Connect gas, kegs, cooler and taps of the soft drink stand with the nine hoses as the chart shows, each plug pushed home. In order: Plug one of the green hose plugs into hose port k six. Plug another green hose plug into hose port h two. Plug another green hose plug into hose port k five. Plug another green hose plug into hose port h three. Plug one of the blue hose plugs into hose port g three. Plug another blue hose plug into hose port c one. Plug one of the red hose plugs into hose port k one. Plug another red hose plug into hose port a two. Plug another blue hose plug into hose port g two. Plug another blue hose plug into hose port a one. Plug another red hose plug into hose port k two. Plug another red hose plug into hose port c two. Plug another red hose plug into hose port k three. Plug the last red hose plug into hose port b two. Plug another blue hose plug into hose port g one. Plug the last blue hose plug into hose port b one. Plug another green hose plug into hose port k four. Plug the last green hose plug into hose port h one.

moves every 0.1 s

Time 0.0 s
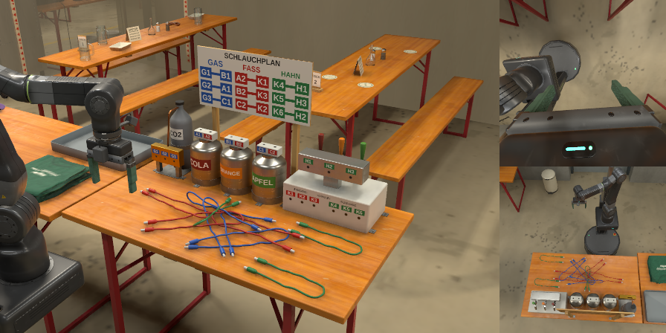C526 R411672566500600500589500454110e322597586

R500500501
B502498500
B508491498
R500500501 B516482496
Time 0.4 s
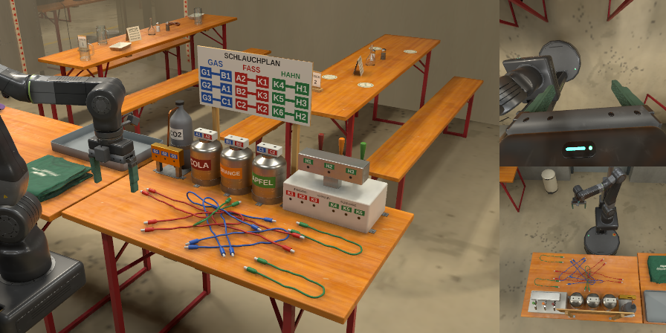C526 R413672566500600500589500454110e324597586

B523473495
B530466493
B535460492
B540455491
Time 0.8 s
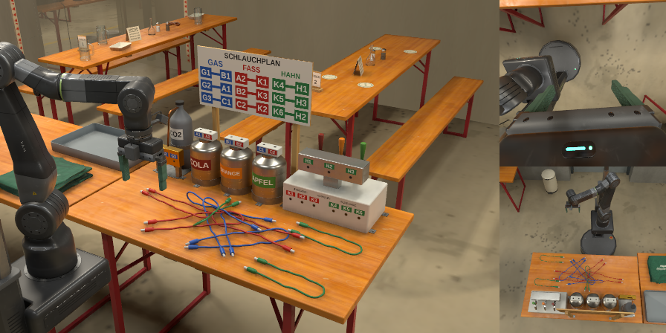C526 R433672569500600500588500452110e342597590

B542451490
B544449489
B544449490
B542451490
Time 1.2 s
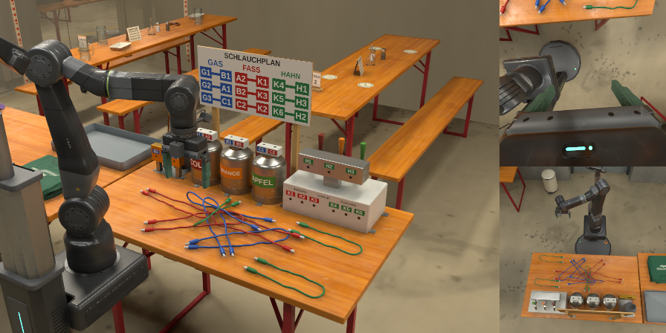C526 R458672572500600500586500450110e370597596

B539455491
B535460492
B529467493
B522474495
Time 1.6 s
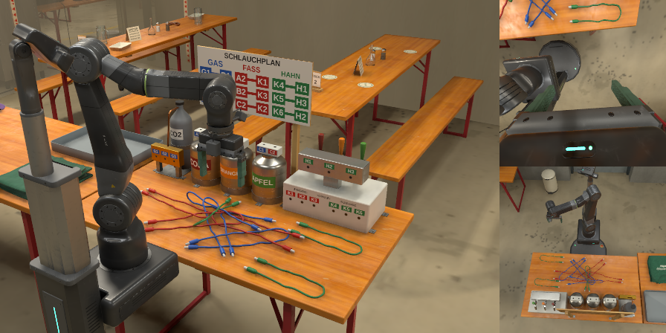C526 R480672574500600500585500447110e393597601

B515483497
B508491498
hold
hold
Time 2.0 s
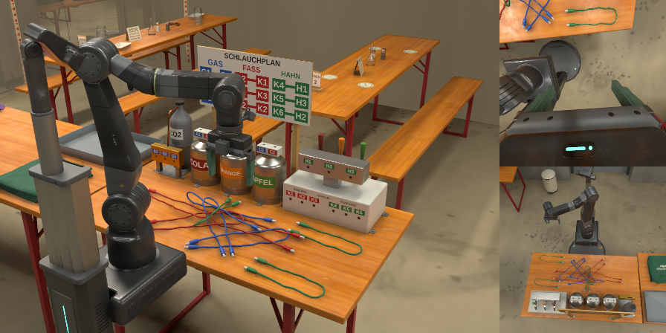C526 R486672575500600500585500447110e399597602

hold
hold
hold
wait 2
R500502501
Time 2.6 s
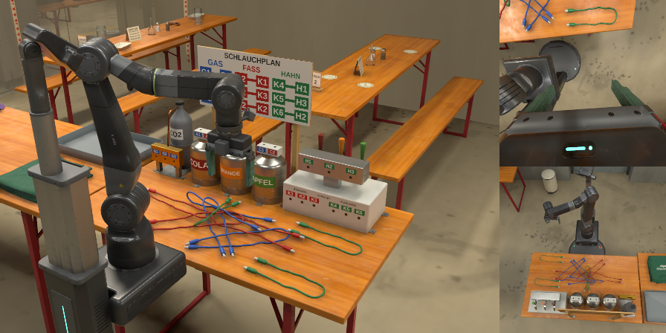C526 R486672575500600500585500447110e399597602

R500508501e500509500
R499516501e500518500
R499522500e500522500
R500526500e501521500
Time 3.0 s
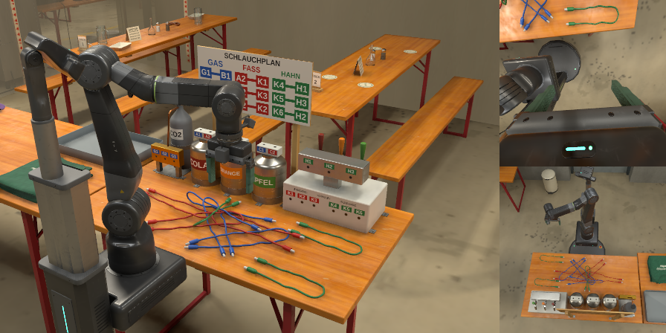C526 R486678575500600500585500447110e399603602

R500525501e501521500
R500523501e500521500
R499520501e500521500
R499519501e500521500
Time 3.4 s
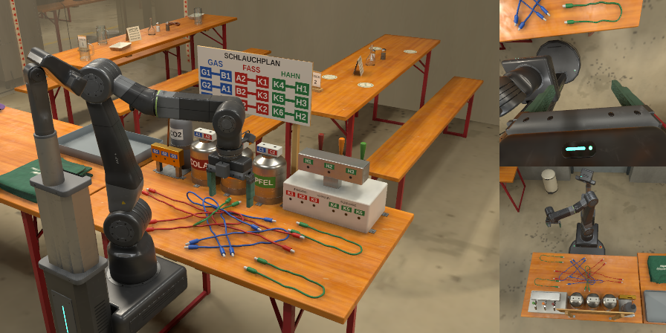C526 R486689575500600500585500447110e400612602

R500519501e500521500
R500520500e500521500
R500521500e500521500
R500518501e499521500
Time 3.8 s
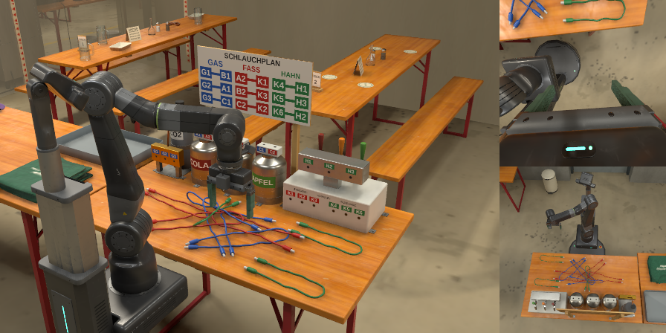C526 R486696575500600500585500447110e399621602

R499512501e499519500
hold
hold
hold
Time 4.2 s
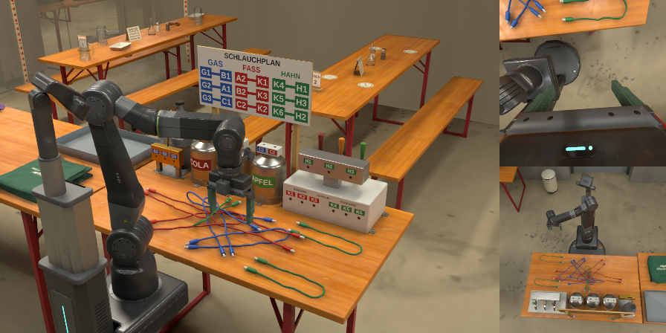C526 R486700575500600500585500447110e399626602

hold
hold
R499501514500500500490
R498501529
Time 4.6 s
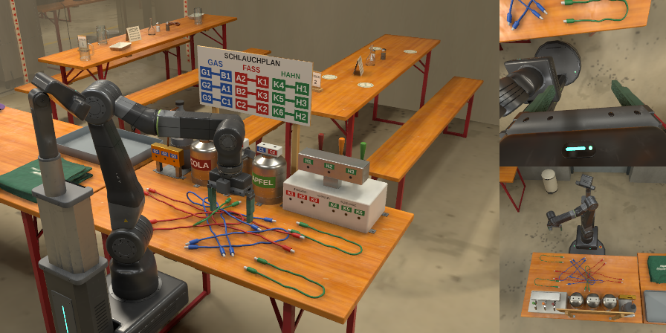C526 R486701578500600500585500447110e398626601

R496500545500500499500
R495499556
R494499563501500499500
R495498566
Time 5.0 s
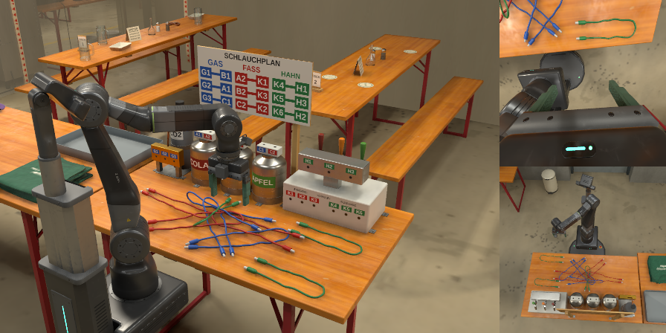C526 R484701599501600500585499447100e393627597

R495498568502499499500
R495498568
R494499569503500499500
R495501569
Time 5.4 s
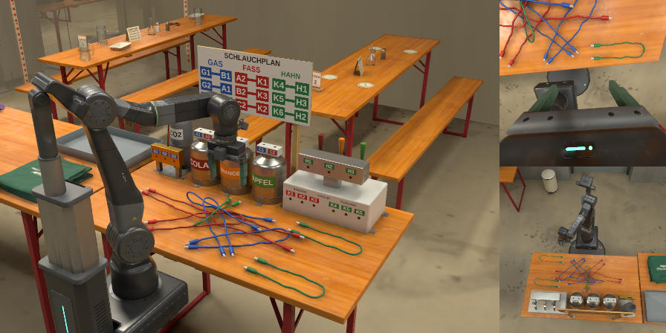C526 R482700627502600501585498447100e396626593

R495507566503500500500
R495512561
R496518545
R498521527502500500500
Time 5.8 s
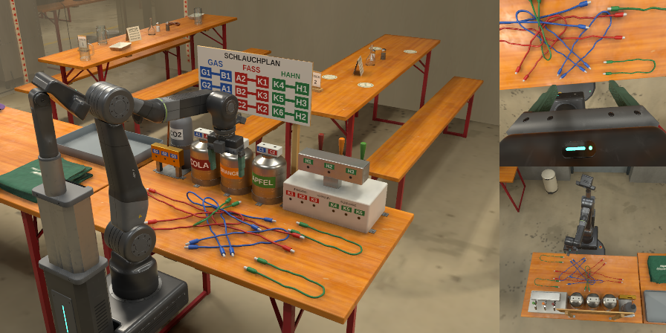C526 R481705652503600503585499447100e405625598

R500515511
R500505503
hold
hold
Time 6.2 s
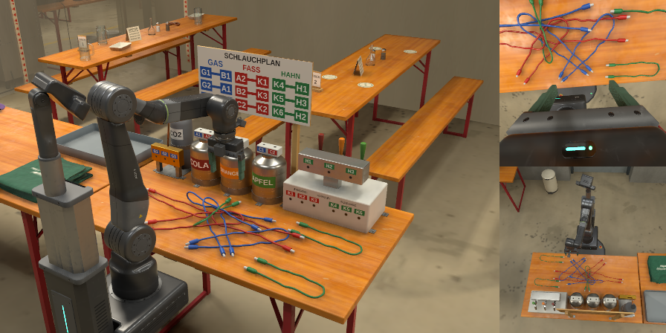C526 R481708655503600504585500447100e407625599

R508507504501497501460
R518514509501493502460
R529520515502489504460
R534523519504485505500
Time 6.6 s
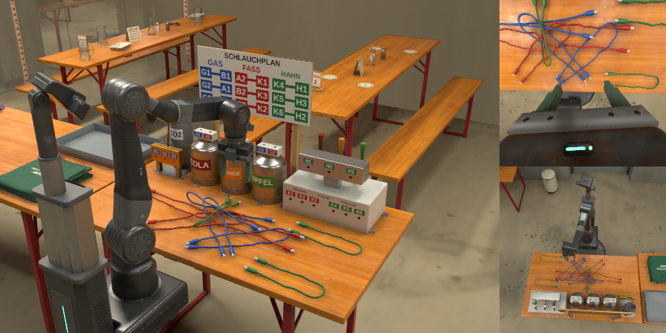C526 R487713658499600506590504456081e414626607

R538526520506482505460
R539526520507480505474
R539525521508479504500
R539524521509479504500
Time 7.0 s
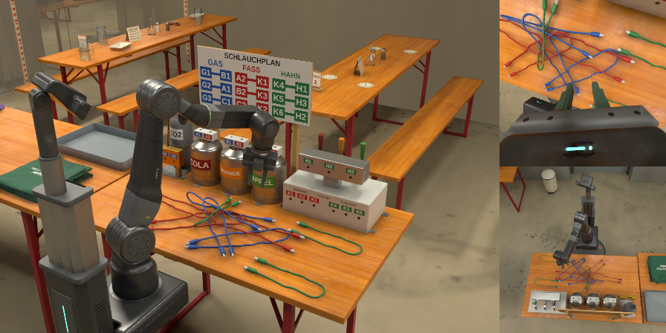C526 R506726668487598515598515488034e434631621

R538523521511478503500
R538524521513478502500
R538524521513479501500
R539525521514480499500
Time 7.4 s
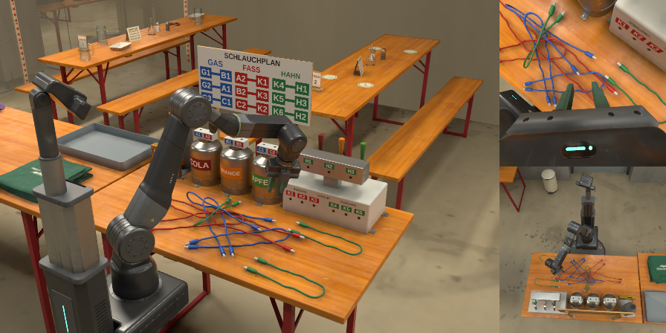C526 R523736677477594526596517522034e455641630

R539527521515480498500
R538530520515481498500
R536533520514483497500
R532534518513486496500
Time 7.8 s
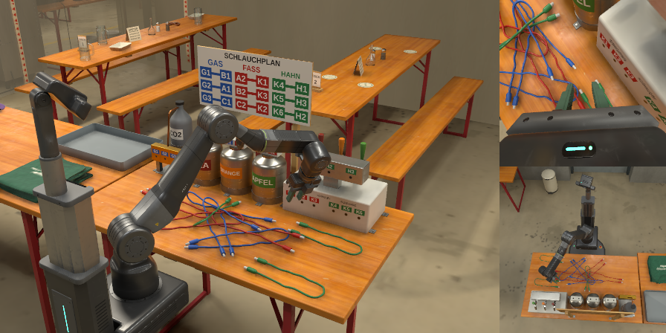C526 R540750686471588538586507550034e474656636

R522531513510491497500
R512525507507495498500
R504513503503497498500
R500504501
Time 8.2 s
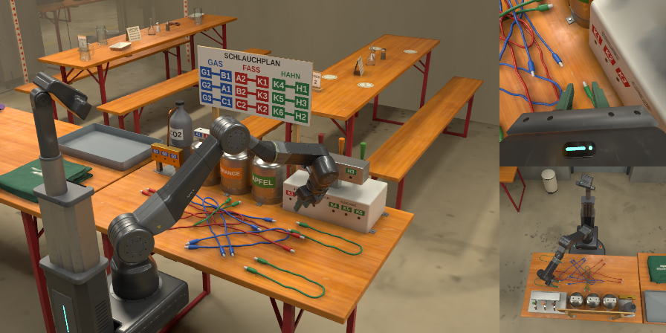C526 R545759688470585543582501557034e483666638

hold
hold
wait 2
R498498499
hold
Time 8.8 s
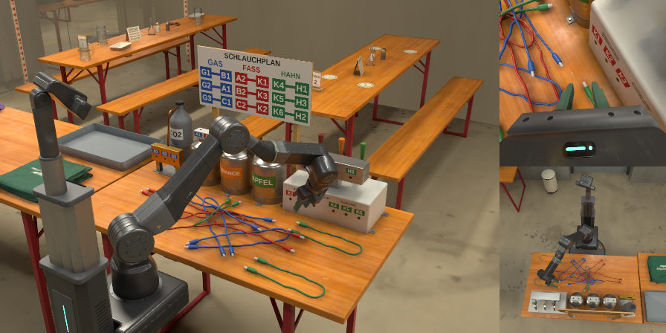C526 R545759688470585543582500557034e483665639

hold
hold
R502506499500499500500
R505515499500498500500
R506522499501495500500
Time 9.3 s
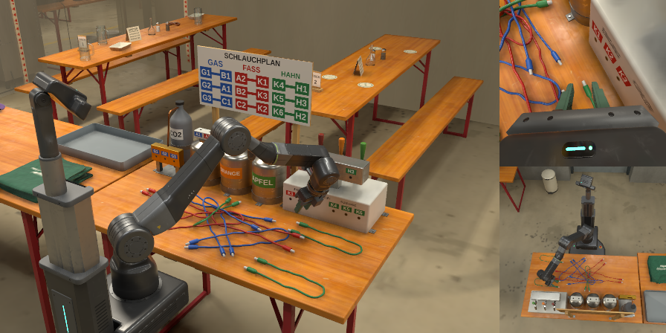C526 R546761688470585542582500558034e485668639

R505525499501493500500
R503525498500494500500
R502523499
R500518499
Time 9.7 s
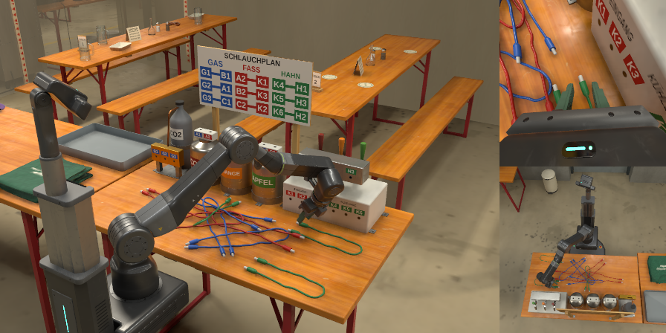C526 R548772688466585540577500564034e490676641

R499514499
R499508500
R499505500
hold
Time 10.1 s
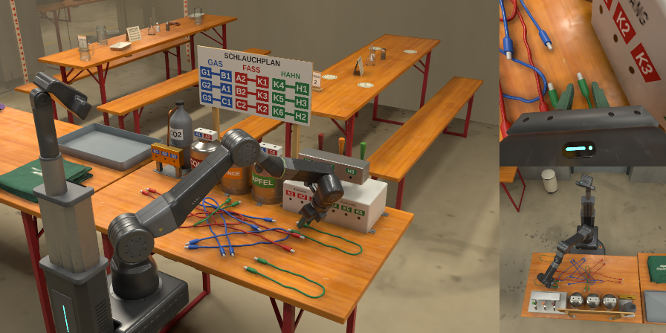C526 R548778688466585540577500564034e491678642

hold
hold
R499499500500500500466
hold
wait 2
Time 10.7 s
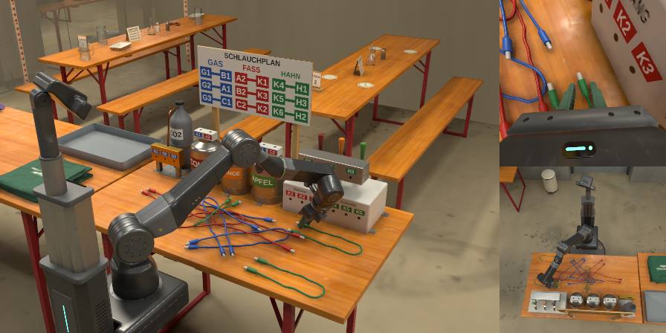C526 R548778688466585540577500564019e491678642

hold
hold
hold
hold
R498490498
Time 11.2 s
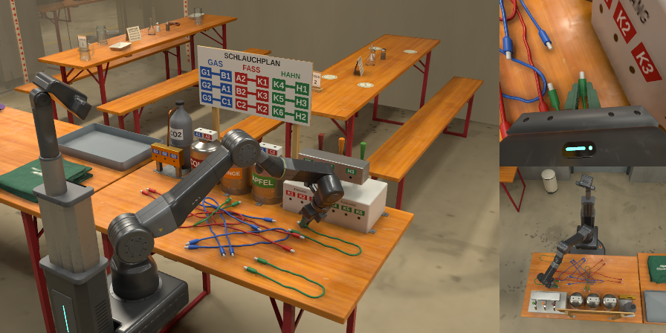C526 R548778688466585540577500564014e491678642

R498479496
R498468487499503499500
R500463477498509499500
R506464469497518499500
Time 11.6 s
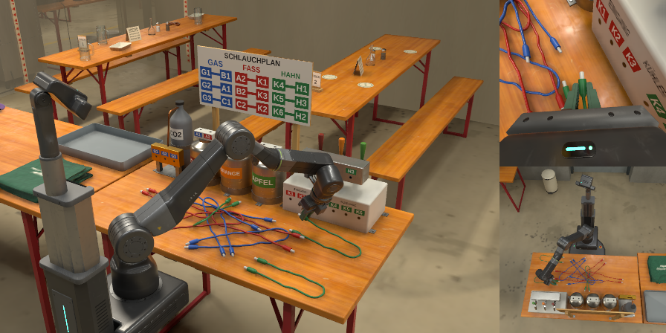C526 R548766682469586541580500559014e487669637

R512470465496525499500
R518477464496529498500
R523482465496530498500
R527489468498531499500
